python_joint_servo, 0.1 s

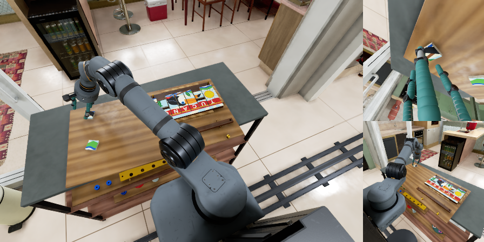R joints -20 -5 66 55 19 46 15, 717 396 64, 21 46 -87, -34 -80 -50, 71. Torso joints 824. Base. Camera 5 140 767, 52 -22 -82, -39 -92 0
arm.servo_j([-0.346, -0.086, 1.147, 0.960, 0.328, 0.810, 0.269])
arm.gripper.move(0.071)
torso.move(0.824)
base.move(0.000, 0.000, 0.000)

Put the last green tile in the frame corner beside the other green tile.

arm.servo_j([-0.339, -0.093, 1.182, 0.964, 0.372, 0.767, 0.243])
